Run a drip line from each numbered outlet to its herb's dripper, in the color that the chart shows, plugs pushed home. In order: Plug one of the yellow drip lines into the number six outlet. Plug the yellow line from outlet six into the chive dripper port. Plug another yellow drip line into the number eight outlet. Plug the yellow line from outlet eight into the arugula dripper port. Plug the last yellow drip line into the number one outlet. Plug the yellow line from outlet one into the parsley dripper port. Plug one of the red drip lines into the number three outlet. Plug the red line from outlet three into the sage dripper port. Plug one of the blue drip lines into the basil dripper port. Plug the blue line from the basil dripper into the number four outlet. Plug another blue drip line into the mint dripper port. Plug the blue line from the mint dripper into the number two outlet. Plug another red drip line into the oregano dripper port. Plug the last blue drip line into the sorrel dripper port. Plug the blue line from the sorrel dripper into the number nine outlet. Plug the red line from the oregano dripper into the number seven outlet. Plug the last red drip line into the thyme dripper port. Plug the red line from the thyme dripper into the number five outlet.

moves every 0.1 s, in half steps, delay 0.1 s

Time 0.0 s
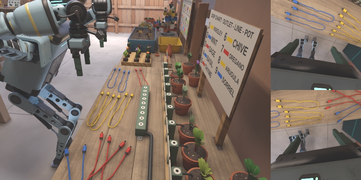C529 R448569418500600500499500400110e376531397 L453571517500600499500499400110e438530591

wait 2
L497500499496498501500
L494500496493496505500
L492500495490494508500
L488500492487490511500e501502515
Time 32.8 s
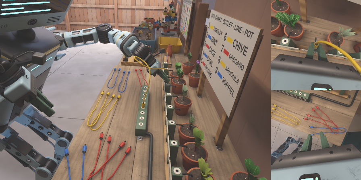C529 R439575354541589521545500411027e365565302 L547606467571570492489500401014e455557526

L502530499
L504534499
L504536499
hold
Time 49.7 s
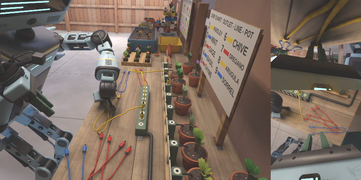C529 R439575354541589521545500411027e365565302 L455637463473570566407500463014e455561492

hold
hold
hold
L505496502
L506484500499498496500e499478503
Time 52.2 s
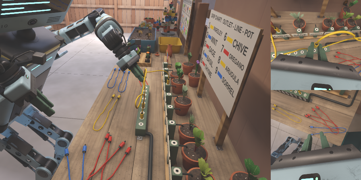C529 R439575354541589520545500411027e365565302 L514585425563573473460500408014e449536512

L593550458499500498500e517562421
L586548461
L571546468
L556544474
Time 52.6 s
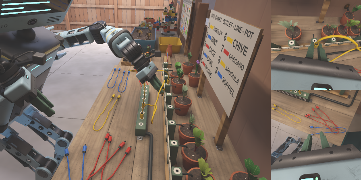C529 R439575354541589520545500411027e365565302 L534595416564572472461499408014e453549495

L536534482
L518524491
L507512497
L501506497
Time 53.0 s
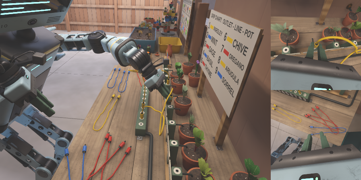C529 R439575354541589521545500411027e365565302 L541602414564572472461500408014e452559484

L501502497
hold
hold
hold
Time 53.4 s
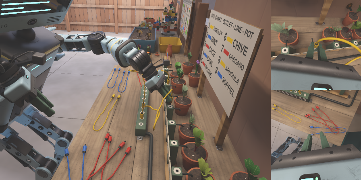C529 R439575354541589521545500411027e365565302 L541602413564572472460500408014e452560483

hold
hold
hold
hold
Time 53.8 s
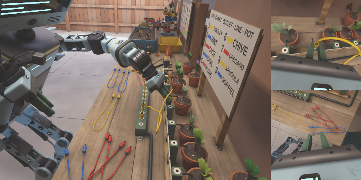C529 R439575354541589521545500411027e365565302 L541602413564572472460500408014e452560483

hold
hold
hold
hold
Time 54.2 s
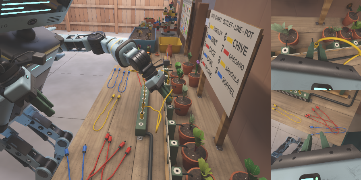C529 R439575354541589521545500411027e365565302 L541602413564572472460500408014e452560483

hold
L501506502499500498500
L501512504499500496500
L500518504499500496500
L499522503499500496500
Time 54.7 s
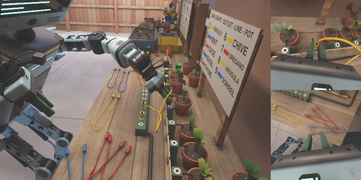C529 R439575354541589521545500411027e365565302 L541603414565571472461500408014e452560484

L500524500
L502524499
L502528499
L502530499
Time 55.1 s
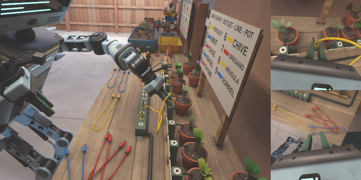C529 R439575354541589521545500411027e365565302 L541607414567569471460500408014e453562486

L502534499
L502534499
L502530499
L502528499
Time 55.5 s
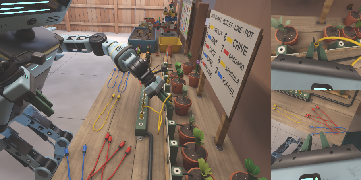C529 R439575354541589521545500411027e365565302 L541609414568568471461500408014e453563486

L500520500
L500512500
L498504501e499494496
L496496501e498490501
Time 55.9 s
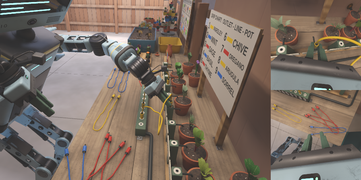C529 R439575354541589521545500411027e365565302 L541609414567568471460500408014e453563486

L496494501e498490501
hold
L496494501500500500500
hold
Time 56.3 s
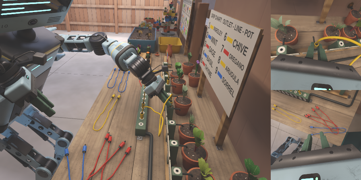C529 R439575354541589521545500411027e365565302 L541609414566569472460500408014e453562485

hold
L496494501500500500510
hold
hold
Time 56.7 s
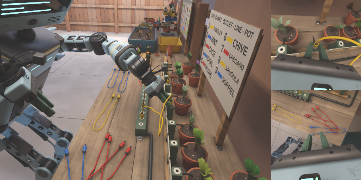C529 R439575354541589521545500411027e365565302 L541608414567569471460500408024e453561486

hold
L500500500
L493494503
L483484506
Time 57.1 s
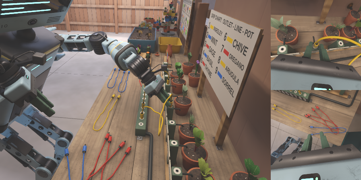C529 R439575354541589521545500411027e365565302 L541608414566569471460500408024e453561486

L469470514
L451458523
L432446530
L418438538e490426575
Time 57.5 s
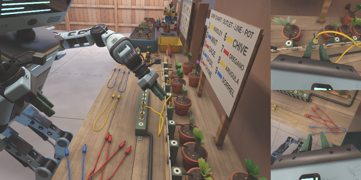C529 R439575354541589521545500411027e365565302 L532600418567569472461500408024e454553495

L409436541501500502500e481424574
L405440543503502503500e474428568
L413454542511504502500
L426474541522508500500
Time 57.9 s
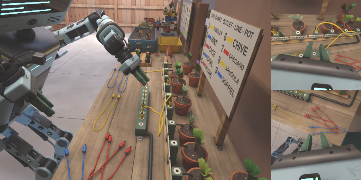C529 R439575354541589521545500411027e365565302 L512586427566569472460502409024e450537511

L444500539533512502500
L459522537544516503500
L467538536553520503500
L470544535556522506500
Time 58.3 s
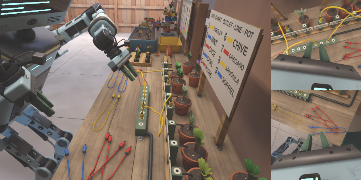C529 R439575354541589521545500411027e365565302 L500588435563576485450525417024e446530516

L473546536555522509500
L473546536554524512500e513522482
L473546536553524514500e514526482
L475546535551524517500
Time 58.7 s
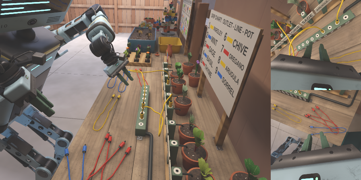C529 R439575354541589521545500411027e365565302 L494598443557582507434550444024e447531511

L475544535550524519500
L473546536549522522503
L473544536548524525500
L473544536547524527500
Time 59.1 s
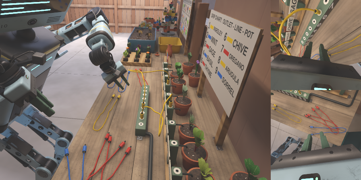C529 R439575354541589521545500411027e365565302 L488608451547583529418554478027e449534506

L473546536546524530500
L472546534544524532500e505520468
L472544534543522533500
L472542534539522534500
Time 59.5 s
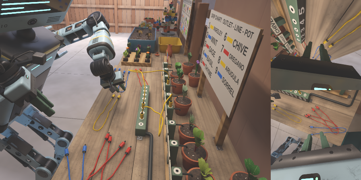C529 R439575354541589521545500411027e365565302 L482618459535579550407534511027e450539499

L475540531534520534500
L480534527531516531500
L486524518521512522500
L492514512512508515500
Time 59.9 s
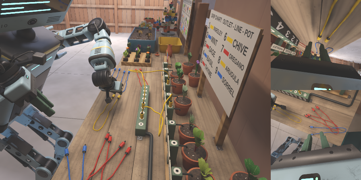C529 R439575354541589521545500411027e365565302 L477626465524572565405505530027e452546494

L496506506
L498502501503500501500
hold
hold
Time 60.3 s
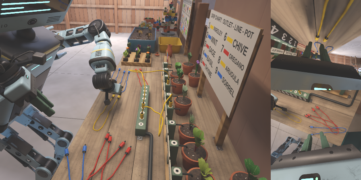C529 R439575354541589521545500411027e365565302 L476627466523571567405500532027e452548493

L502514512500496500500
L504530522500494500500
L507540523500494500500e506518510
L505540519499496498500e506520504
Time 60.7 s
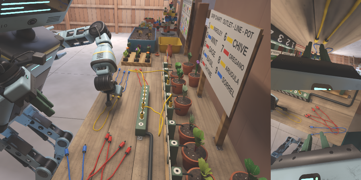C529 R439575354541589521545500411027e365565302 L477630469521570568405500530027e453550494

L504532509e505520502
L501522504e501510497
Le500506496
L500510500498500501473
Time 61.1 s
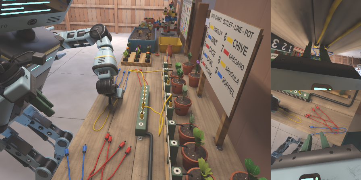C529 R439575354541589521545500411027e365565302 L477637471520570568404501528027e454553494

hold
hold
hold
hold
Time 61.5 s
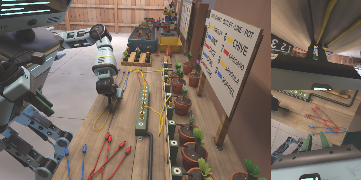C529 R439575354541589521545500411027e365566302 L477637471519570569404500528014e454553494

L504510500
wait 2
L504500500
L504490500497500499500
L505474502495496493500
L506462504491492486500
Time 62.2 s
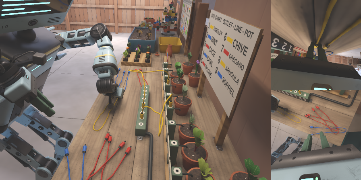C529 R439575354541589521545500411027e365566302 L478635472520571568404501527014e454553495

L511462506483486477500
L516468509477480468500e493460539
L519472510473476463500e492460540
L520474512469474463500
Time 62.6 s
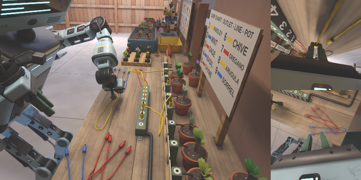C529 R439575354541589521545500411027e365565302 L480627473527575560404524513014e453545502

L518476513467474463500e496484562
L520476512465474464500e499498569
L522476513465474464500e495496566
L522478513464474467500
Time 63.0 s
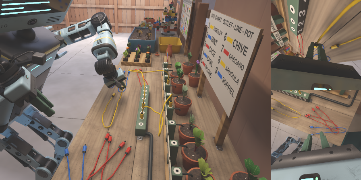C529 R439575354541589521545500411027e365565302 L485622476538580546415550485014e452541514

L522478513463474469500
L523480515460472473500
L523480515458472473500
L523480515458474475500
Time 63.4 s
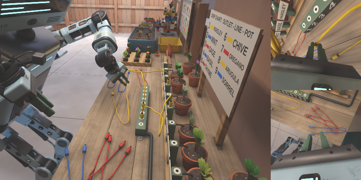C529 R439575354541589521545500411027e365565302 L490617479549581532435558452013e450540528

L523480515457474478500
L523480515455472479500e481508557
L523480515454472481500
L523480515453474484500
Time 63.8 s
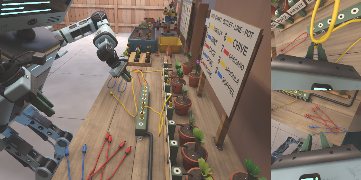C529 R439575354541589521545500411027e365565302 L495613482558580516458547422013e446542541

L523480515452474486500
L525482514452474486500
L530488512455478489500e480522542
L538496509462482491500e486522531
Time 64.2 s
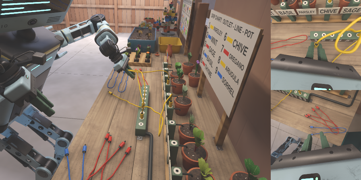C529 R439575354541589521545500411027e365565302 L500609485565576500479518404013e441548554

L550510502472486494500e502530510
L557528498481490496500e514532492
L556536496490496497500e518528485
L547536495e518522480
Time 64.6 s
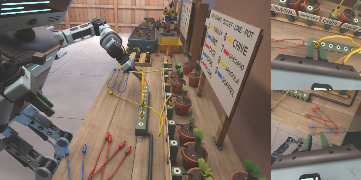C529 R439575354541589521545500411027e365565302 L511612486568573493489500401013e441553557

L529530497e513514484
L514516497
L506508500
hold
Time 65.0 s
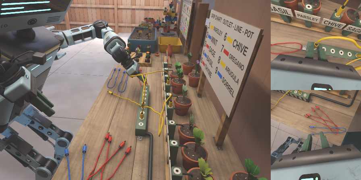C529 R439575354541589521545500411027e365565302 L517618485569572492489500401013e444557554

L502500499
hold
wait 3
L498506501499500498500
L496512501500500496500
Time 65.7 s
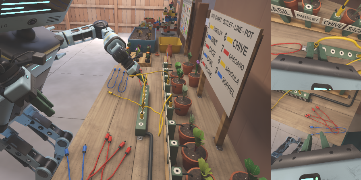C529 R439575354541589521545500411027e365565302 L517618485569572492489500401013e444557554

L496518501500500496500
L498520501499500496500
L500522500
L502524499
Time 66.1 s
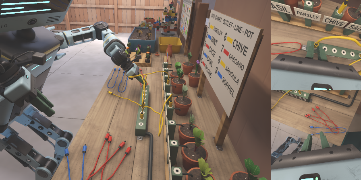C529 R439575354541589521545500411027e365565302 L517621485571570492489500401013e444560554

L502528499
L502530499
L504534499
L504532499
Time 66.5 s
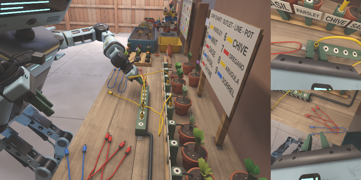C529 R439575354541589521545500411027e365565302 L517624486572569492489500401013e444562554

hold
L502528499
L500522500e505496492
Re502502499 L500512500
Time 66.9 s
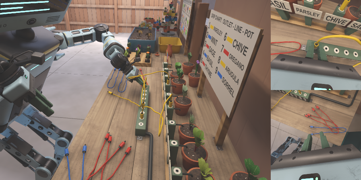C529 R439575354541589521545500411027e365565302 L517624486573568492489500401013e444563554

L498504501
L497496499
hold
hold
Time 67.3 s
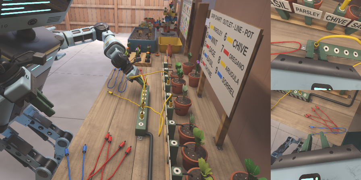C529 R439575354541589521545500411027e365565302 L517624485572569492489500401013e444560554

L496496500501500502511
hold
L498496501500500500500
hold
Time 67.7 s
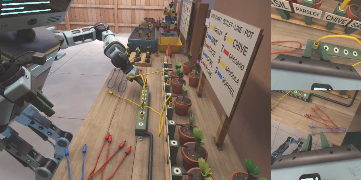C529 R439575354541589521545500411027e365565302 L517624485571570492489500401024e444560554

L500500500
L494494500
L485484501
L474470504
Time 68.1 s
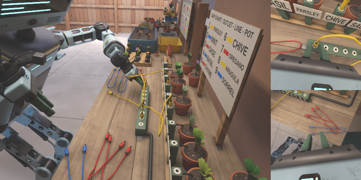C529 R439575354541589521545500411027e365565302 L516623486571570492489500401024e444560554

L461456504
L450450504504500505500
L444450504510502509500
L447462501515504518500
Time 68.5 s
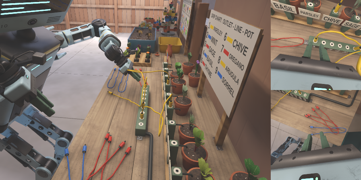C529 R439575354541589521545500411027e365565302 L506613486570571493489502401024e440555558

L451480500521504528500
L455502494529506536500e515460460
L459516492534508543500e522462446
L460522492533510547500
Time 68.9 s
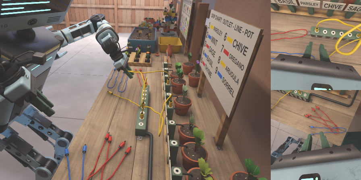C529 R439575354541589521545500411027e365565302 L496610486552585504482516403024e440547555

L458524490531512548500
L458524490527512548500
L459522492525510548500
L459522492524510551500
